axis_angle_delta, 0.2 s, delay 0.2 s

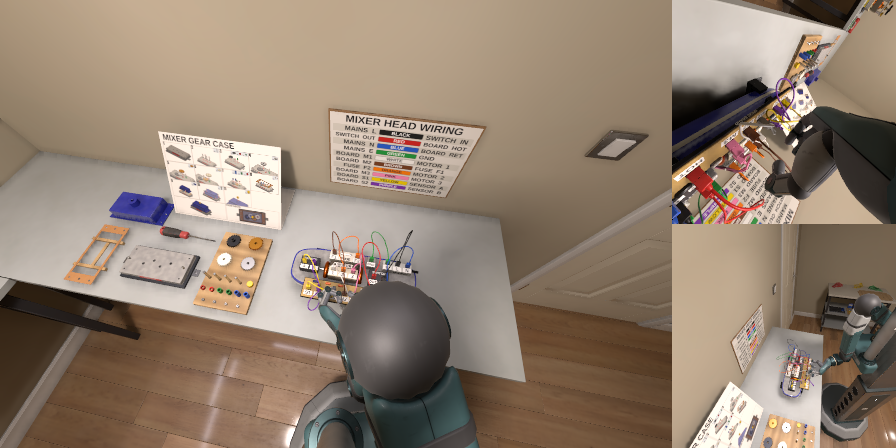R 3 471 155, 44 87 -23, -89 41 -18, 18, tips 18 25 106, 16 72 109, 6 44 74. Base. Head 82 58. Camera -50 242 855, 7 52 -85, 99 -14 0

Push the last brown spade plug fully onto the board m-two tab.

position: 1.3 1.9 7.4; rotation: -0.40 0.81 -0.42 21.7; gripper: 3.4; thumb: -0.2 -1.2 0.3; index: -0.1 0.8 0.2; middle: 0.0 0.0 0.0
base: 0.0 0.0 0.0
